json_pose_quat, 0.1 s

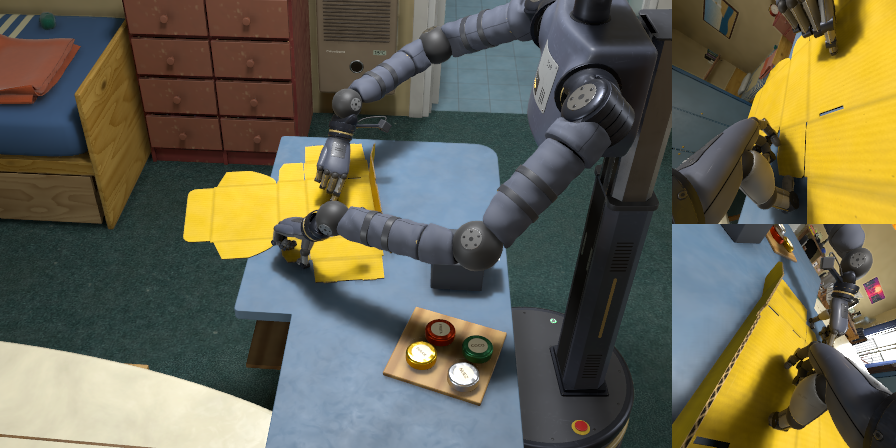R 570 -64 16, 23 1 -97, 4 100 2, 47, tips 8 4 124, 14 87 126, 6 43 72, -10 41 65, -21 39 58. L 660 151 1, 27 5 -96, -57 81 -12, 30, tips 15 -15 107, 16 -77 107, 6 -43 75, -10 -40 66, -22 -39 59. Base. Camera 512 1544 1236, 3 -77 -63, -100 -2 -2
{"right": {"position": [0.570, -0.064, 0.016], "rotation": [0.117, 0.023, 0.993, 0.009], "gripper": 0.047, "thumb": [0.008, 0.004, 0.124], "index": [0.014, 0.087, 0.126], "middle": [0.006, 0.043, 0.072], "ring": [-0.010, 0.041, 0.065], "little": [-0.021, 0.039, 0.058]}, "left": {"position": [0.660, 0.151, 0.001], "rotation": [0.136, -0.307, 0.942, -0.020], "gripper": 0.030, "thumb": [0.015, -0.015, 0.107], "index": [0.016, -0.077, 0.107], "middle": [0.006, -0.043, 0.075], "ring": [-0.010, -0.040, 0.066], "little": [-0.022, -0.039, 0.059]}, "base": [0.000, 0.000, 0.000]}

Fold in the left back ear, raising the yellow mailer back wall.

{"right": {"position": [0.570, -0.068, -0.009], "rotation": [0.104, 0.024, 0.994, 0.002], "gripper": 0.053, "thumb": [0.015, 0.000, 0.125], "index": [0.016, 0.093, 0.126]}, "left": {"position": [0.664, 0.152, 0.003], "rotation": [0.134, -0.307, 0.942, -0.021], "gripper": 0.029, "thumb": [0.016, -0.016, 0.106], "middle": [0.006, -0.043, 0.074], "little": [-0.021, -0.039, 0.059]}}
